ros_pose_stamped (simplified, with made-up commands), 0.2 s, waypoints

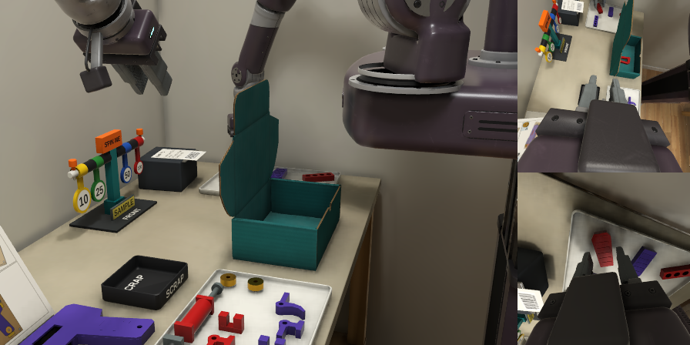R 469 -426 857, 1 0 -100, -87 -50 -1, 45. L 403 171 1154, -1 -73 -68, -100 0 0, 27. Base. Camera 25 865 1276, 29 -90 -31, -95 -31 0
right_pose: {position: {x: 0.4692, y: -0.4262, z: 0.8570}, orientation: {x: -0.866, y: 0.501, z: -0.004, w: 0.002}}
right_gripper: {position: 0.0452}
left_pose: {position: {x: 0.4033, y: 0.1714, z: 1.1537}, orientation: {x: 0.647, y: -0.649, z: 0.281, w: 0.284}}
left_gripper: {position: 0.0270}
base: {forward: 0.0000, left: 0.0000, turn_left: 0.000}

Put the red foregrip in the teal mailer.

right_pose: {position: {x: 0.4690, y: -0.4262, z: 0.8406}, orientation: {x: -0.866, y: 0.501, z: -0.004, w: -0.002}}
left_pose: {position: {x: 0.4024, y: 0.1719, z: 1.1539}, orientation: {x: 0.649, y: -0.646, z: 0.283, w: 0.284}}
base: {forward: 0.0005, left: -0.0001, turn_left: 0.000}
